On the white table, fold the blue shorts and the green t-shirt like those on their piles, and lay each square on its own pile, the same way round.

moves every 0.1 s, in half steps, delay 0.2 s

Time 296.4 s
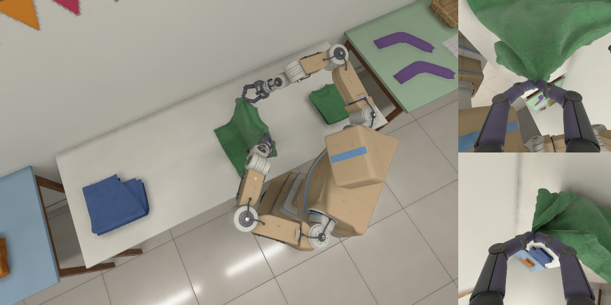C571 R515800426434575510553555436000t500491645i500507645e610746440 L544800365535576555472452583000t500510644i500494644e509747271

R539534516502506486500 L538536515499504489500
R539534516502506486500 L539538516499502489500
R539534516502504486500 L539534516501502490500
R539532513502504489500 L538534515502502494500
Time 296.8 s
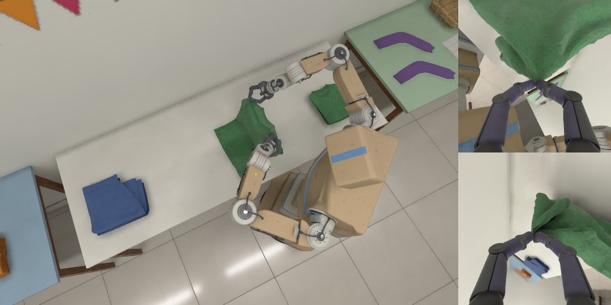C571 R524809430443581513556550434000t500491645i500507645e612747442 L553809369542573554471455584000t500510644i500494644e508754277

R539532513502506489500 L538534515502502494500
R538532515503506487500 L538534515504500493500
R538532515503504487500 L539534516505500494500
R536532513502504489500 L538534515504502495500
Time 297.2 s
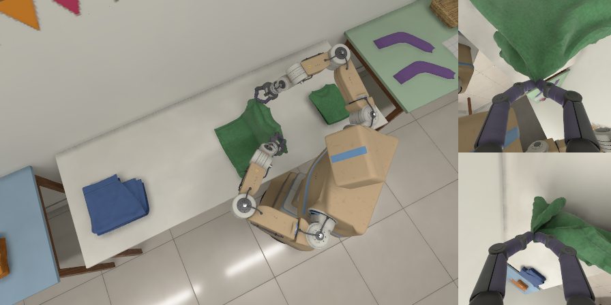C571 R532817434452586516558546432000t500491645i500507645e614749444 L561817374547570554469456584000t500510644i500494644e509761283

R538534515503504487500 L539534513502502494500
R539534516503506487500 L538534515502500494500
R538532515502506489500e503506503 L538534515504500493500
R536532513502504489500 L538532512504500493500
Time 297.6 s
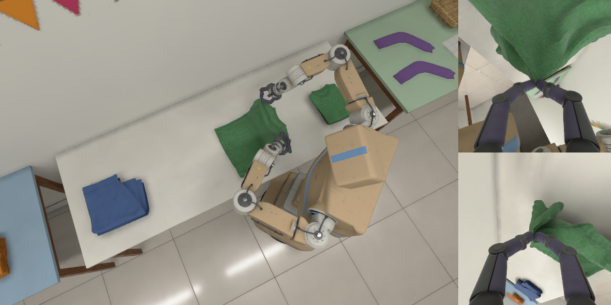C571 R541825438460590520560542432000t500491645i500507645e616752445 L569825378551566555468455584000t500510644i500494644e511769288

R536530513505504488500 L536532513504500495500
R536530513505504488500 L536532513504502495500
R523518507501504493500 L523518507
L507504501
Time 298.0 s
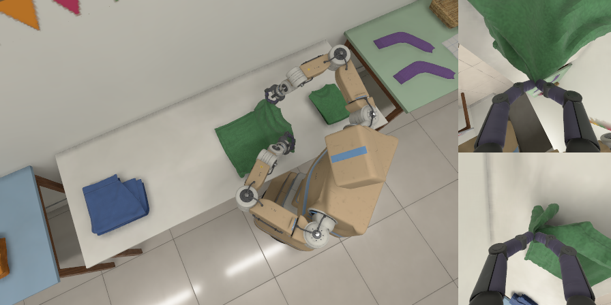C571 R549832442469592523561538430000t500491645i500507645e617754446 L577832381554563556467455583000t500510644i500494644e514778293

hold
hold
hold
R501496498
